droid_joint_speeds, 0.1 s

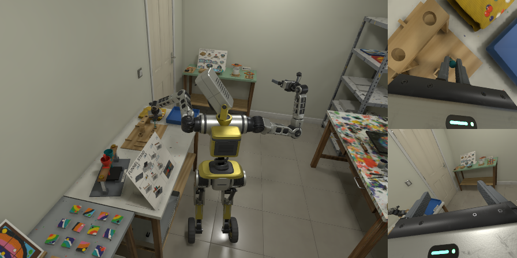R joints 20 69 53 110 -83 82 6, 361 -441 1326, 94 33 -9, 31 -94 -13, 110. L joints 103 3 126 74 91 46 -64, 542 510 876, 40 14 -90, 32 -95 0, 15. Torso joints 395. Base. Camera -1187 247 1929, 83 -4 -55, -3 -100 3

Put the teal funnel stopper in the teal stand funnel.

[0.00, -0.01, 0.01, 0.00, 0.00, 0.01, 0.00, 0.00, 0.12, -0.05, -0.08, 0.09, -0.07, 0.08, 0.03, 0.91, 0.001, 0.000, 0.000, 0.00]
